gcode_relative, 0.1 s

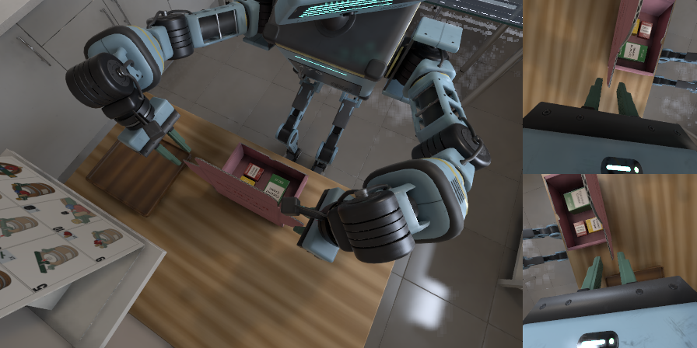R 634 -153 222, 1 34 -94, 100 -1 1, 28. L 634 165 213, -1 -35 -94, -100 0 1, 27. Base. Camera 737 159 717, -28 -23 -93, -50 86 -6

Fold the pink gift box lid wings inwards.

T2 G91 G1 X0.5 Y-0.2 Z0.2 A0.0 B0.0 C0.0 S26.5
